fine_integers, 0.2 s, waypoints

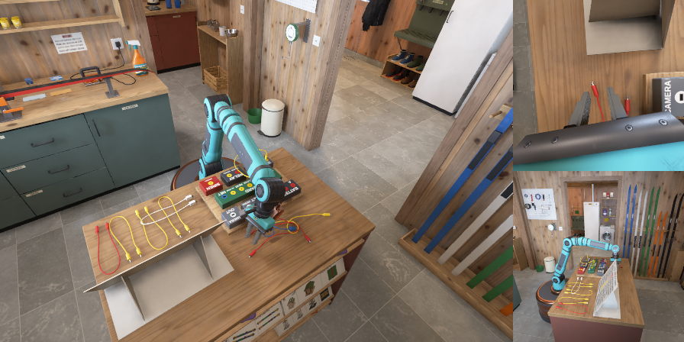R 868 88 94, 17 -30 -94, -86 -51 0, 30. Base. Camera 1442 -65 979, -71 20 -67, 23 97 4
86820,8799,9385,25460,-14479,4523,3023,0,0,0

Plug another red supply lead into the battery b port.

87874,9536,7405,25941,-12880,5697,3023,10,12,2
